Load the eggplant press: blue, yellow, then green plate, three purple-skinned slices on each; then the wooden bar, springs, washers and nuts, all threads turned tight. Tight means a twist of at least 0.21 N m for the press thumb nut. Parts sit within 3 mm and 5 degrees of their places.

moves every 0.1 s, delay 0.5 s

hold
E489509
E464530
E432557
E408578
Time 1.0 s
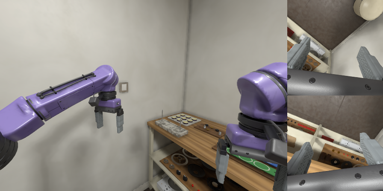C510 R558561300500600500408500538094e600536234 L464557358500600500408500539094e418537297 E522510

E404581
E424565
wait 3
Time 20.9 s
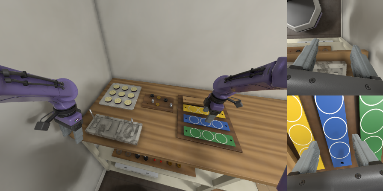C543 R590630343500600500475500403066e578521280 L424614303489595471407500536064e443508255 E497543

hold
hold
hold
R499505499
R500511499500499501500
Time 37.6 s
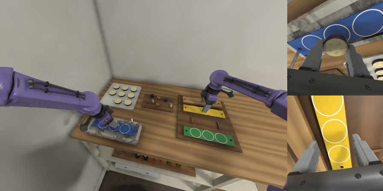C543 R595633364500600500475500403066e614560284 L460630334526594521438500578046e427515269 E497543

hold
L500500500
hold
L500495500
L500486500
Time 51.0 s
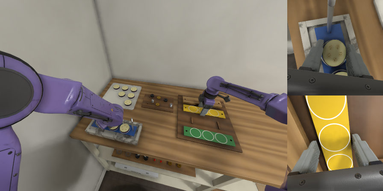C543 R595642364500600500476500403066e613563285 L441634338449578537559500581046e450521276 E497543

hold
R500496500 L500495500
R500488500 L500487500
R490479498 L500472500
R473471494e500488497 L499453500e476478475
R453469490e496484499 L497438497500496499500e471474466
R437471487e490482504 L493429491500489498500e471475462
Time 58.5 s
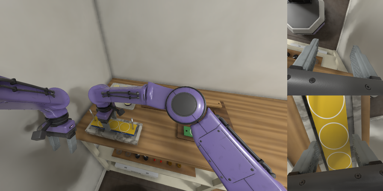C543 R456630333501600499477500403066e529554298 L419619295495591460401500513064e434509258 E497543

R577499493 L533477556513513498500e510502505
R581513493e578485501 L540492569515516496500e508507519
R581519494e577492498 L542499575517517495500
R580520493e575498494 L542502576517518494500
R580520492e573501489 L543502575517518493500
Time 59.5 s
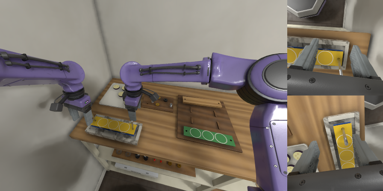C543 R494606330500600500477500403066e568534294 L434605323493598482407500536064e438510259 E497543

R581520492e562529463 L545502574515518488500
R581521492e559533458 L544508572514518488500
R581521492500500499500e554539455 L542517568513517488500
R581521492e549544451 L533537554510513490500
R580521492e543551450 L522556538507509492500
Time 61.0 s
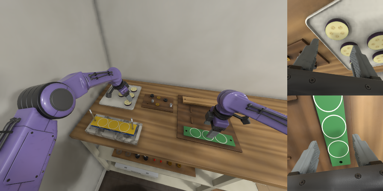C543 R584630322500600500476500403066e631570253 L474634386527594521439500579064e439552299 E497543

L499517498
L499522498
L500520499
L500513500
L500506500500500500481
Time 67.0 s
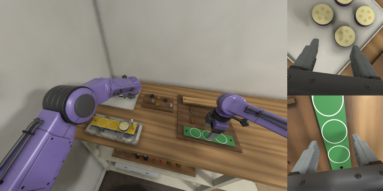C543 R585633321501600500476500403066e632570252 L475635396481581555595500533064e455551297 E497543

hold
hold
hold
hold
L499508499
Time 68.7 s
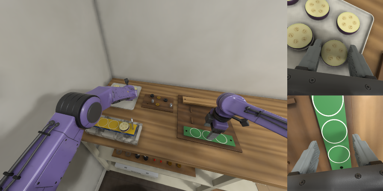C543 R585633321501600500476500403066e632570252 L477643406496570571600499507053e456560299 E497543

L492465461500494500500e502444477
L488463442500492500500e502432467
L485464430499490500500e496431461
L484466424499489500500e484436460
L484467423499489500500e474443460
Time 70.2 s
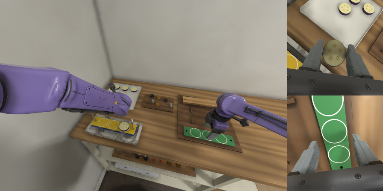C543 R585633321501600500476500403066e631570253 L466613353478570568595499531046e448514266 E497543

L501523498e507511519
hold
hold
hold
hold
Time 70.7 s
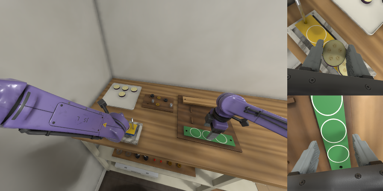C543 R585633322501600500476500403066e632570253 L461618330471571564591499542046e436512265 E497543

hold
L498504504
L496507508
L493512513
L492515516
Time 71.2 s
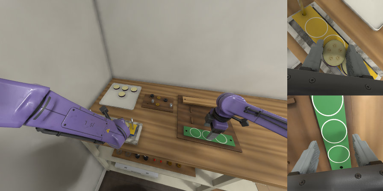C543 R585633322501600500476500403066e632570253 L461624330470571564591500542046e437515270 E497543

L493515513
L496512507
L498507502
L500503500500500501518
L500501500
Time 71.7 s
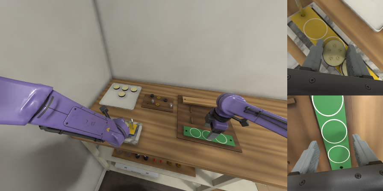C543 R585633322501600500476500403066e632570253 L460626332470571564591500542046e437516272 E497543

hold
L500500500500500500500
L500499500
L500492500
L500483500
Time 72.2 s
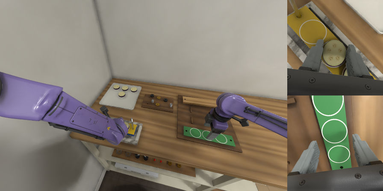C543 R584633322501600500476500403066e631570253 L458630335470571564591500542047e438519276 E497543

L499466503e482486478
L499455508500501500500e475484473
L499460528500503500500e474493486
L500476548500505500500e480506507
L499498565500506500500e488521528
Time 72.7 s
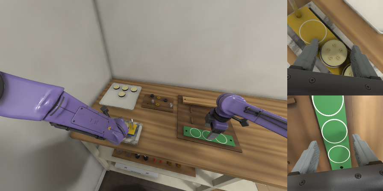C543 R585633322501600500476500403066e632570253 L458630335470571564591500542064e439519275 E497543

L499513573500507500500e494530539
L499521575500507500500e497536542
L499524574501508500500e499540542
L500525573501508499500e500544540
L499525573501508499500e502547538
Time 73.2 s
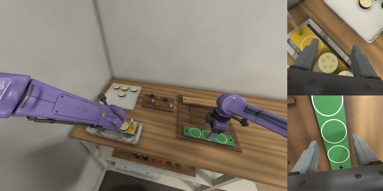C543 R585633322501600500476500403066e632570253 L458616343471571565592500540064e430515270 E497543

L499526573501508499500e504551536
L499525573501508500500e506555533
L500524570501508500500e508559530
L501522564501507500500e510561526
L501517550
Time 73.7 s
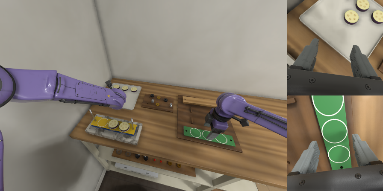C543 R584633322501600500476500403066e632570253 L458623372478571567595501531064e429529286 E497543

L500513535501504500500
L500507519
hold
L501501503
hold
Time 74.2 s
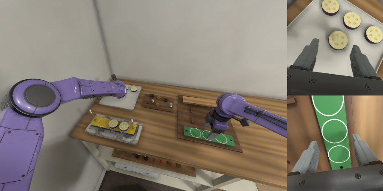C543 R585633322501600500476500403066e632570252 L458632401485571568598500521064e431552299 E497543

hold
hold
L501508499
L501516498500500499500
L501521498
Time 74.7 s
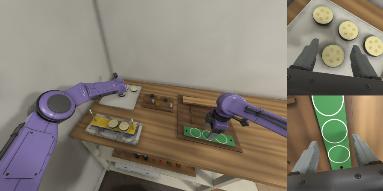C543 R585633322501600500476500403066e632570253 L458636410487571569598500518064e434562302 E497543

L500520499
L500514499
L500507500500500500481
hold
hold
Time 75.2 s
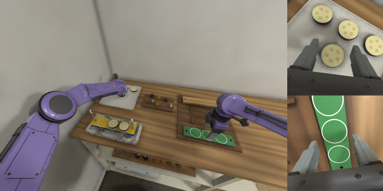C543 R585633322501600500476500403066e632570253 L458638410487571570598500518064e434563302 E497543

hold
L499499500
L499492500
L499482498
L498466490500498500500
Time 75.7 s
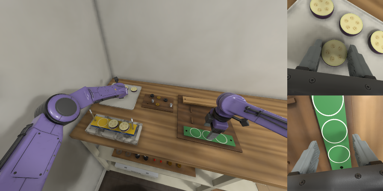C543 R584633322501600500476500403066e632570253 L458643410488571570598500518051e435566303 E497543

L497456477500495500500e487454488
L494460456500490500500e487442481
L491473436500486500500e491438475
L488486423500483500500e497440471
L486492418500481500500e502446470
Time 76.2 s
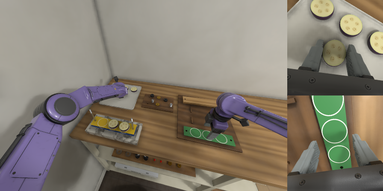C543 R585633322501600500476500403066e632570252 L458641410488571569598500518047e435565302 E497543

L486494416499481500500e506452469
L486495416499481501500e509457469
L486495415499481501500e511461468
L487494416499481501500e513465467
L487494418499481500500e514468467
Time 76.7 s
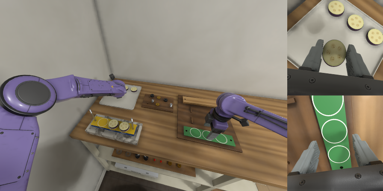C543 R585633322501600500476500403066e632570253 L456628392479571568595499530046e431543295 E497543

L488495424499482500500e515473469
L490496439499486501500e513480475
L493498456499490501500e510487482
L496499475499494501500e506493490
hold
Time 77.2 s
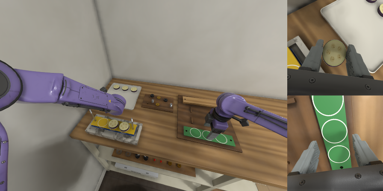C543 R585633322501600500476500403066e632570253 L450625358462571560584499554046e434525282 E497543

hold
hold
hold
R500506500 L497504503
R500512500500501501500 L493508506
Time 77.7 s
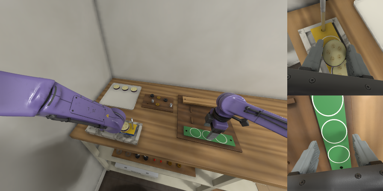C543 R584633322501600500476500403066e631570253 L446624335452571552573500568046e438516272 E497543

R500521500 L489512511500499500500
R500525500 L487515513
R499523499 L489514510
R499517500 L494512506
R500509500
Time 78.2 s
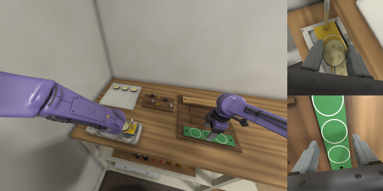C543 R584634322501600500476500403066e631570253 L446624335451571551572500569046e438516272 E497543

R500504500500500500482 L500504500500500499518
hold
hold
L499500500
hold
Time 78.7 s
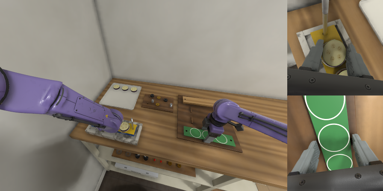C543 R584642321500600500475500403066e631571254 L442629338451571551572500570046e438520276 E497543

hold
R500499500 L500498500
R500492500 L500491500
R500482500 L499482498500498500500
R498463500 L494477490499488499500e494489486
R493448500 L487476481498475497500e496490486
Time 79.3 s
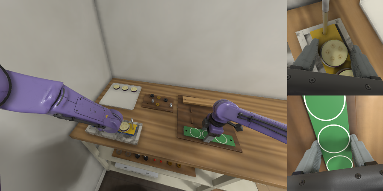C543 R584643322500600500475500403057e631571254 L442630338451571550572500570064e438520277 E497543

R478440502 L482483472497463495500e500493490
R461444504 L479490467496456494500e503496494
R442457507 L479496465496452493500e503499498
R430470508 L479498464497450492500e500500499
R423480509 L481499464499450492500e496499499
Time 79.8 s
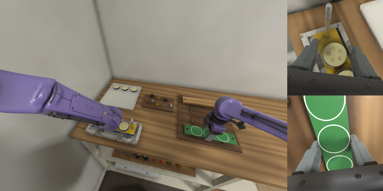C543 R584636322500600500475500403057e631571253 L441625337449572547567500574064e437518274 E497543

R420484509 L482498464500450492500
R419486509e449463546 L483498464501450492500
R419487508 L484498465502450492500
R419487509 L484498466503450493500
R419486509e438478535 L485498467504451493500
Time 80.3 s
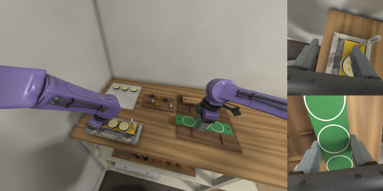C543 R565617324501600500475500403057e625555262 L432621324438578507511500599064e437516271 E497543

R419486509e435483532 L485497468505451494500
R419486509501499501500e434488528 L486497469506451495500
R419486509e432492523 L487497471506452496500
R420486509e430496519 L488498474506455497500
R420486509e429501515 L490499479505464498500
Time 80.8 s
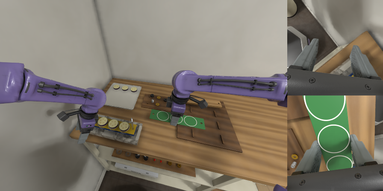C543 R533611328501600499475500403057e604538281 L426620309456585471444500583064e433515269 E497543

R420486509e427505511 L493499486503475499500
R420486509e425511507 L496499492502486499500
R421486509
R423487509 L500500499500498500500
R429489509 L500500500
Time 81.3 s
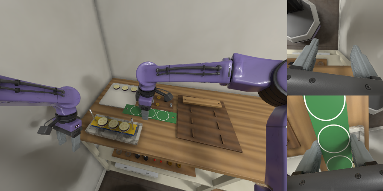C543 R501605332501600500476500403057e576533293 L420619298487590459405500530064e425511261 E497543

R445495506
R464502504
R482505503
R494503502500500501500
hold
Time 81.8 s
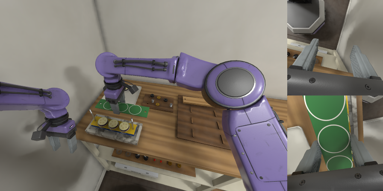C543 R469599335501600500476500403057e545537295 L419619295495592460401500513064e423510256 E497543

hold
R500500500
hold
R500503499
R499509496
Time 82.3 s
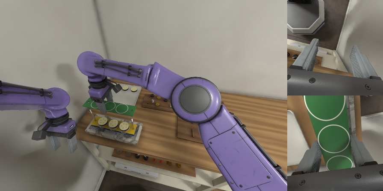C543 R457600337500600500476500403057e528544293 L419619295495591460401500513064e423510257 E497543

R499514493
R498517491
R498517492
R499515494e502503504
R500514497e502504504
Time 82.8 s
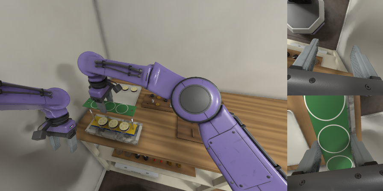C543 R457600337500600500476500403057e528544293 L419619295495591460401500513064e423510257 E497543

R500513499e502505504
R500514500e500505503
R500516500e500506503
R500518499e500506503
R500519499e500506503
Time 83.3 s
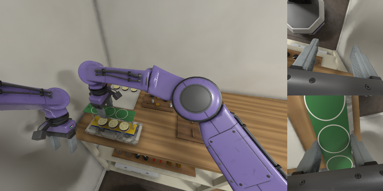C543 R456607334500600500476500403057e529545294 L419619295495591460401500513064e423510257 E497543

R500516500e500506503
R500510500
hold
hold
hold
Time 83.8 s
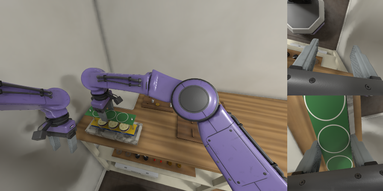C543 R456613334500600500476500403057e530547295 L419619295495591460401500513064e423510257 E497543

R501508500
R501517500
R501529500
R500534500
R500531500
R500523500
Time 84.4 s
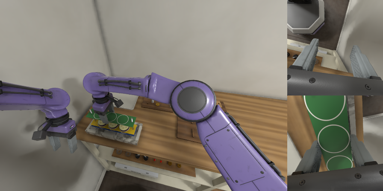C543 R456617334500600500476500403057e530549296 L419619295495591460401500513064e423510257 E497543

R500512500501500500500
R500505500501500500510
R500501499500500500509
R500500500
hold
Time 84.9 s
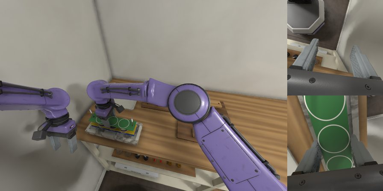C543 R456627334500600500476500403057e529553297 L419619295495591460401500513064e423510257 E497543

hold
hold
R500499500
R500492500
R503484501500500499500
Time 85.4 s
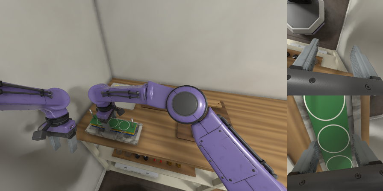C543 R456631334500600500476500403066e528554297 L419619295495591460401500513064e423510257 E497543

R518478505500498498500e514488503
R536477511499495496497e526485506 L502500499500501500475
R557484519499492493500e538485510 L509501499500504500500
R570492523498490492500e542487511 L520502498500510500500
R577498526499488490500e545490510 L538505497500520500500
R579501526499488490500e546493509 L554508495500530500500
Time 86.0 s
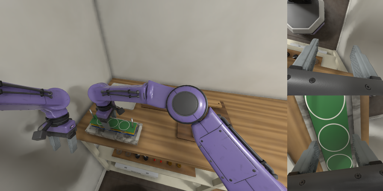C543 R456629334500600500476500403066e529553297 L419619295495591460401500513064e423510257 E497543

R580502526499488490500 L566510494500536500500
R581502526499488490500 L568510494500537500500
R580502527499489490500 L558509495500531500500
R580501527500489489500e541499501 L543507496500523499500
R579501527500489489500e541502500 L524504497500513499500
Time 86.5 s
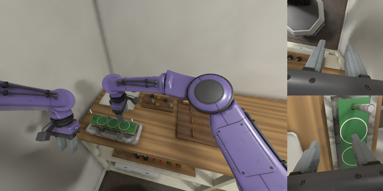C543 R477623341508600499486500401063e543547300 L424620294491591460403500522039e425510257 E497543

R578501527501488490500e541502498
R578502527501488490500e540503496
R578501527502488490500e539504495
R578501527502489490500e538506494
R578501527502489490500e537507493
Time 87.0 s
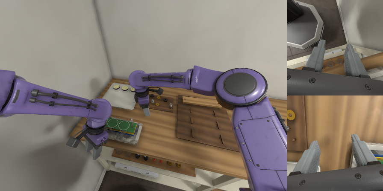C543 R509623352522598501503500400063e560545302 L448624292473591469423499564039e437510260 E497543

R578501528502489490500e535509492
R578501528503488490500e535510491
R578501528503488490500e534511490
R578501528504488491500e532511490
R578500528504489491500e531513489
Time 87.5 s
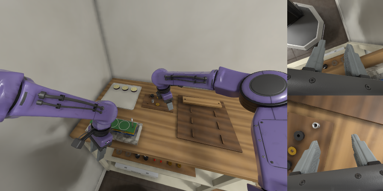C543 R542624363534594507520500402063e578547301 L451624292473591470426500567039e439510261 E497543

R577500529504489491500e528514489
R577500529505489491500e526515490
R576501529505488491500e523515490
R572504527505489492500e520516491
R564509524505490493500e516517494
